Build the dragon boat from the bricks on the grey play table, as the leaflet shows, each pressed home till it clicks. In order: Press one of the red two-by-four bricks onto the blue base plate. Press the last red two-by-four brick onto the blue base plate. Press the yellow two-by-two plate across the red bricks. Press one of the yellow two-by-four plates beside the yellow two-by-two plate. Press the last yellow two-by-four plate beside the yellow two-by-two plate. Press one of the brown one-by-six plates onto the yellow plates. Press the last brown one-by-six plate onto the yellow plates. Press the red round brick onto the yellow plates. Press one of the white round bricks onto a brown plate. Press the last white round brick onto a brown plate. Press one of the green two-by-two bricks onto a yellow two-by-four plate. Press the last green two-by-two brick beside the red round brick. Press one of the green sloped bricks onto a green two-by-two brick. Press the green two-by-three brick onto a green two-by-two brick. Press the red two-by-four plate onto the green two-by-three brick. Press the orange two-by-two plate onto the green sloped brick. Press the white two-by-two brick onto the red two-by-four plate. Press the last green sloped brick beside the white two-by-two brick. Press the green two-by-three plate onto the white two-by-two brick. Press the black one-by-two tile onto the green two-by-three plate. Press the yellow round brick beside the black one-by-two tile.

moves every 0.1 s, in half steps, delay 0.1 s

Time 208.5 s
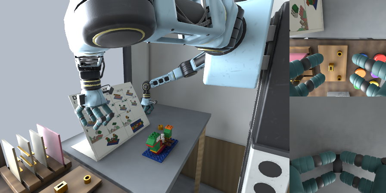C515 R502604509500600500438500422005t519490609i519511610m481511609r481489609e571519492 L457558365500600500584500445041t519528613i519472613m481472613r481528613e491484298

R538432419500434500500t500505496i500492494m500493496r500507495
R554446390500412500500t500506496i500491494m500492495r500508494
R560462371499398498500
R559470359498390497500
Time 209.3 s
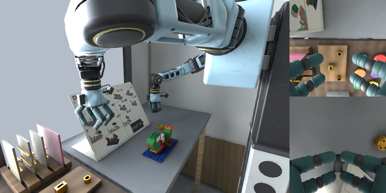C515 R515589477499600501520501402005t519490609i519511610m481511609r481490609e585514502 L457558365500600500584500445041t519528613i519472613m481472613r481528613e491484298

R495472349499386498500e423496464
R487472349499388498500
R486472350499390498500
R483472350499390498500
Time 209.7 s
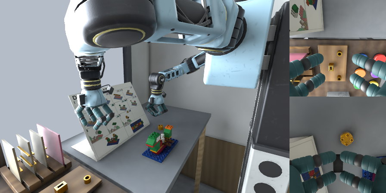C515 R515584449500600501582501442005t519490609i519511610m481511609r481490609e574514496 L457558365500600500584500445041t519528613i519472613m481472613r481528613e491484298

R483472352500390500500
R483472352498390501500
R483472352498390501500
R484472351498390501500
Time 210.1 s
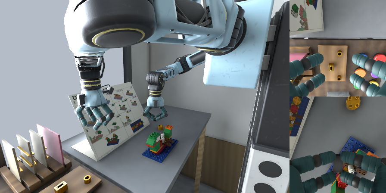C515 R512579423500600501600500503005t519490609i519511610m481511610r481490609e558513483 L457558365500600500584500445041t519528613i519472613m481472613r481528613e491484298

R483472352498392501500
R484474358498396501500
R486482377498410501500
R491494408498432501500
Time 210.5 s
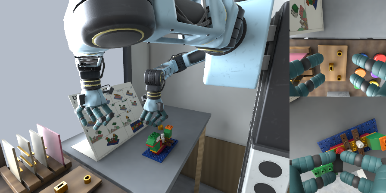C515 R509575399500600501578499562005t519490609i519511610m481511610r481490609e546510464 L457558365500600500584500445041t519528613i519472613m481472613r481528613e491484298

R495502445498458501500
R499504474
hold
Rt500504497i500492494m500494496r500505497
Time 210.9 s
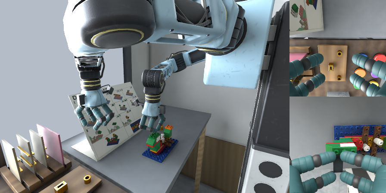C515 R507575386501600501555499583005t519490609i519511610m481511610r481490609e542508453 L457558364500600500584500445041t519528613i519472613m481472613r481528613e491484298

R503498500498500501500
hold
hold
R501510502500498500500
R500520500499498498500
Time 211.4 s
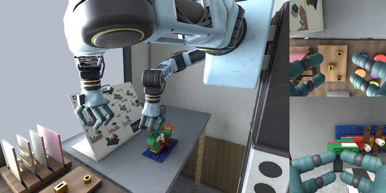C515 R507575386500600500555500584005t519490609i519511610m481511610r481489609e542508453 L457558365500600500584500445041t519528613i519472613m481472613r481528613e491484298

R500524500
R502520499
R503516500
R503512500
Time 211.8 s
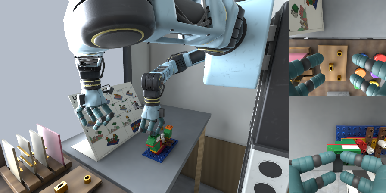C515 R507578386501600499554500584005t519490609i519511610m481511610r481489609e543510452 L457558365500600500584500445041t519528613i519472613m481472613r481528613e491484298

R503510500
R503506500
R503506500t500505497i500492494m500493495r500506496
Ri500491494r500507495
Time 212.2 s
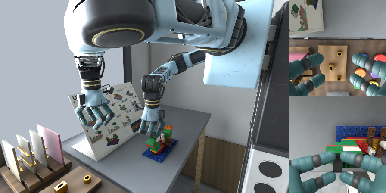C515 R507580386501600499554500584005t519490609i519511609m481511609r481489609e543510452 L457558365500600500584500445041t519528613i519472613m481472613r481528613e491484298

Rt500507496i500491494m500493496r500509495
Rt500507495r500509494
Ri500492495m500494497r500508494
Rm500493496r500509494
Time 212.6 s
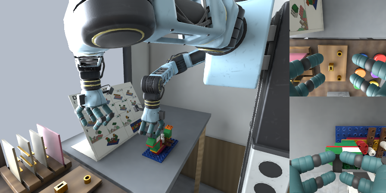C515 R507580386501600499554500584005t519489610i519511608m481510608r481489610e543511452 L457558365500600500584500445041t519528613i519472613m481472613r481528613e491484298

R503498500
R503492500
R503488500502498499500
R503490500t500505496i500493496m500495497r500506495
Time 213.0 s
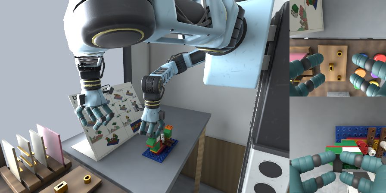C515 R507580386501600499554500584005t519489610i519511609m481510609r481489610e543510452 L457558365500600500584500445041t519528613i519472613m481472613r481528613e491484298

R503496500
R503502500
R503504500
hold
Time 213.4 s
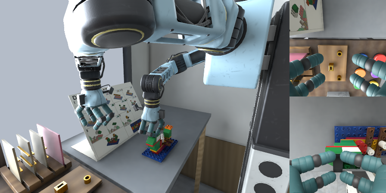C515 R507579386502600500553499585005t519490609i519511610m481511609r481489609e543510451 L457558365500600500584500445041t519528613i519472613m481472613r481528613e491484298

hold
hold
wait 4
R501498502
hold
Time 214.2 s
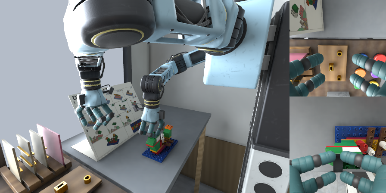C515 R507580386502600500553499585005t519490609i519511610m481511610r481490609e543510451 L457558365500600500584500445041t519528613i519472613m481472613r481528613e491484298

R500498500
R500500497
R503500498
R506500498
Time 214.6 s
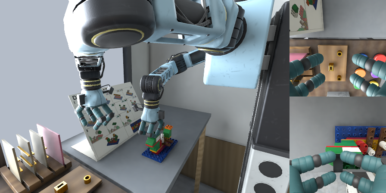C515 R506580385502600500553499585005t519490609i519511610m481511610r481490609e543510451 L457558365500600500584500445041t519528613i519472613m481472613r481528613e491484298

hold
R504502502
hold
R502502503
hold
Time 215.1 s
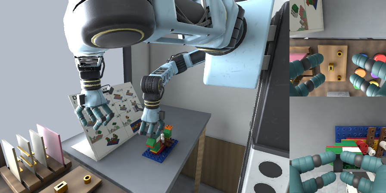C515 R507580385502600500553499585005t519490609i519511610m481511610r481490609e543510451 L457558365500600500584500445041t519528613i519472613m481472613r481528613e491484298

Ri500492494m500493496r500506496
Rt500505497i500491493m500492495r500507496
Rt500506496i500490492m500492494r500508495
Lt500497497i500503497m500502497r500498497
R501494502
R501484502 Lm500502497r500498497
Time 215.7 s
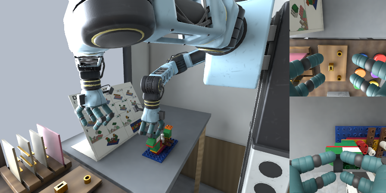C515 R507580385502600500553499585005t519490609i519511610m481511610r481490609e543510451 L457558365500600500584500445040t519528612i519472612m481472612r481528612e491484298

R503470500t500505497i500491493m500493495r500506496 Lt500496498i500503498m500503498r500497498
R505460504t500504498i500492494m500494496r500505497 L506498501t500499500i500501500m500501500r500499500
R512462513 L519502509t500497498i500504498m500504498r500496498
R524470530 L538508519t500498500i500503500m500503500r500497500
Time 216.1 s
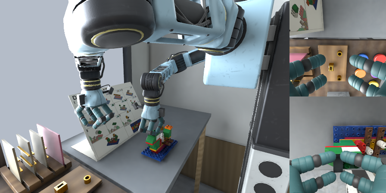C515 R507577386501600500553499585005t519490609i519511610m481511610r481490609e542509452 L457558365500600500584500445032t519524609i519475609m481475609r481525609e491484298

R546486561t500505497m500493495r500506496 L566516537t500497499i500505498m500505498r500495498
R565500591i500491493m500492495r500507496 L591522551t500500501i500501500m500501500r500500501e481498521
R582510614500500500500t500506496i500490492m500492494r500508495e548506621 L610526561500498500500e473496534
R590512625 L619526567r500501501
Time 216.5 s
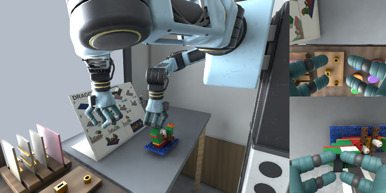C515 R511573392501600500553500585005t519490609i519511610m481511610r481489609e544507463 L464560368500600500584500445027t519521608i519479609m481479609r481521608e490485300

R592514628 L625528568
R593514630 L627530567
R592514628 L628532568
R595514629 L628532568
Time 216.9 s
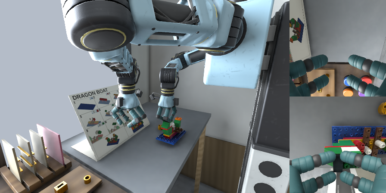C515 R527576415500600499553501585005t519490609i519511610m481511609r481489609e556507485 L486565381499600499584500446028t519522609i519478609m481478609r481522609e483485309

R595514629502500499500 L625530568
R595514629 L616528562
R595514629 L591528548e481528600
R594514627 L562528532
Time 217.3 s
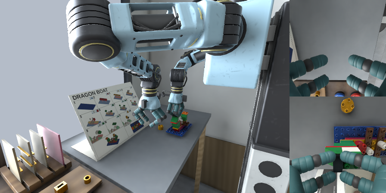C515 R542578437500600499553501585005t519490609i519511609m481511609r481489609e576503502 L506571392500600499584500446028t519522609i519478609m481478609r481522609e476489328

R596514626 L533520515
R594514624 L515510507
R590514622
R586514616 L502500499500498500500
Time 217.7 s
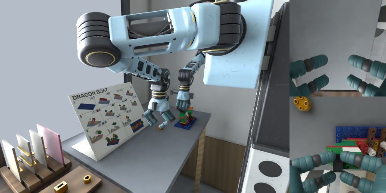C515 R557580459500600499553501585005t519490609i519511609m481511609r481489610e606497511 L514574397500600500584500446028t519522609i519478609m481478609r481522609e474492337

R573514598
R557514575
R535514549
hold
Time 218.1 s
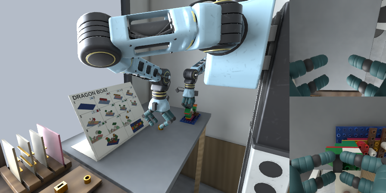C515 R569581475500600499553501585005t519489609i519511609m481510608r481489609e630491508 L514574396500600500585500447028t519522609i519478609m481478609r481522609e474492337

Ri500491495m500492495r500509495
hold
hold
hold
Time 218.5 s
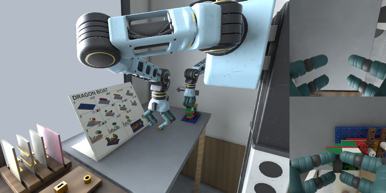C515 R571581478500600500553500585005t519489609i519511609m481510608r481489608e633491506 L514574396500600500585500447028t519522609i519478609m481478609r481522609e474492338

hold
L502500503
L501500504
hold
L502498503
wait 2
R504510502 L488494497
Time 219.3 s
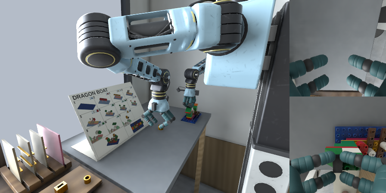C515 R571581478500600500553500585005t519489609i519511609m481510608r481489608e633491506 L514575397500600500585500447028t519522609i519478609m481478609r481522609e474492338

R504504502 L469488491
R503500500 L439476480
R502498499 L415468470
R500496497498500501500 L398460460
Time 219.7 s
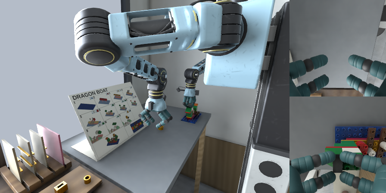C515 R571581478500600500553500585005t519489609i519511609m481511609r481489609e633491506 L511573396500600500585500447028t519522609i519478609m481478609r481522609e475490333

R500494497 L386458454
R498492494 L380456453
R496494491500500503500 L377456453
R490496483 L381456455
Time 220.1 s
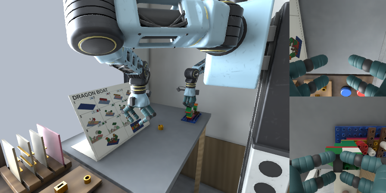C515 R571580478500600499553501585005t519490610i519511610m481511609r481489609e634490506 L491566389501600500585500447028t519522609i519478609m481478609r481522609e479485317

R483498473 L389460459
R475498461e447506519 L409468467e514486475
R469500453 L434476473
R465500444 L462486485
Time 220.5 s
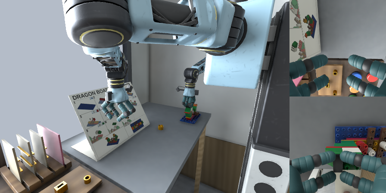C515 R569580474499600499553501585005t519490610i519511610m481511609r481489609e629491508 L472559382501600500585500447028t519522609i519478609m481478609r481522609e483483309

R459500436
R455498427498500501500
R451498422
R446498415e377526497
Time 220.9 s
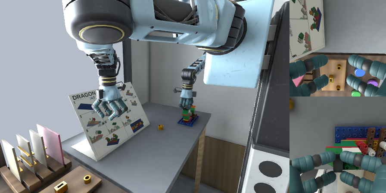C515 R562580464499600499553501585005t519490610i519511610m481511609r481489609e614494511 L467557380500600500585500447028t519522609i519478609m481478609r481522609e484482308

R443498413
R439498408
R437498405
R437498402
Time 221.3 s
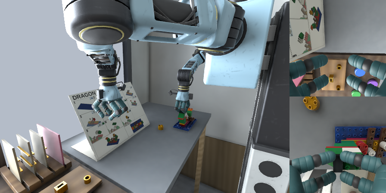C515 R552580450499600499553501585005t519490610i519511610m481511609r481490609e593499509 L466558380500600500585500447028t519522609i519478609m481478609r481522609e484482308

R436498401
R438498400
R435498399
R436498401
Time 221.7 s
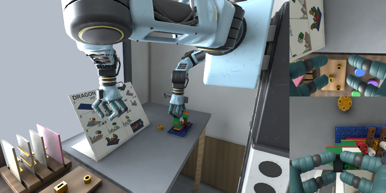C515 R541580433500600499553501585005t519490610i519511610m481511609r481490609e573505500 L466558380500600500585500447028t519522609i519478609m481478609r481522609e484482308

R437498402
R439498406i500490493m500491493r500508494e425514416
R442498409
R443498413
